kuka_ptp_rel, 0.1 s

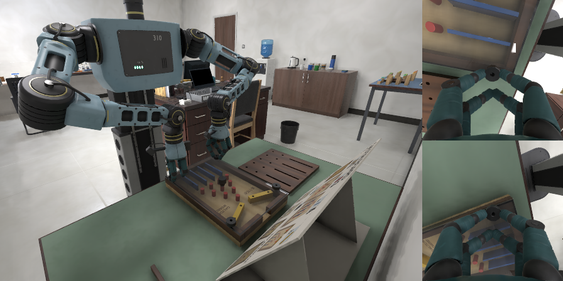R joints 65 28 -105 113 58 -76 -67, 313 -49 843, 0 0 -100, -94 35 0, 19, tips 19 -16 130, 19 18 131, -19 5 126, -19 -5 126. L joints 48 55 -91 126 49 -77 87, 300 170 841, 0 0 -100, -98 -20 0, 18, tips 19 17 130, 19 -18 131, -19 -4 126, -19 6 126. Torso joints 782. Base. Camera 859 -374 1256, -68 61 -41, 67 74 -2

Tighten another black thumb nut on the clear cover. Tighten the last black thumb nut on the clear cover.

R: PTP_REL {A1 -1.15, A2 0.52, A3 1.35, A4 -0.14, A5 -0.34, A6 -0.73, A7 6.35}
R: GRIP(3.9)
L: PTP_REL {A1 1.59, A2 -0.67, A3 -1.25, A4 -0.70, A5 0.78, A6 0.28, A7 -11.45}
L: GRIP(3.5)
